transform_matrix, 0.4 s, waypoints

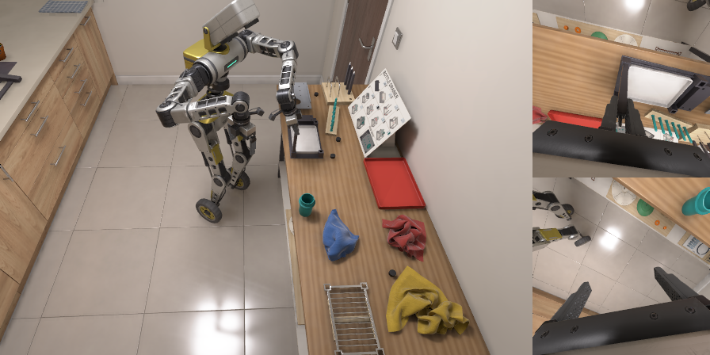R 420 -371 282, 0 0 -100, 97 -23 0, 110. L 521 -64 176, 29 18 -94, -53 84 0, 13. Base. Camera 1000 -1190 1238, -32 57 -76, 85 52 3
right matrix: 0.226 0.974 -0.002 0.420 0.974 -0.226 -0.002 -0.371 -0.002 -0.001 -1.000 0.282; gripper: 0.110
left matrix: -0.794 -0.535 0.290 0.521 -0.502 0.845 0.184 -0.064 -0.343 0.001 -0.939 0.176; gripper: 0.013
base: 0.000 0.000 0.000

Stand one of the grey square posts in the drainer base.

left matrix: -0.794 -0.535 0.291 0.521 -0.501 0.845 0.185 -0.064 -0.345 0.001 -0.939 0.166; gripper: 0.000
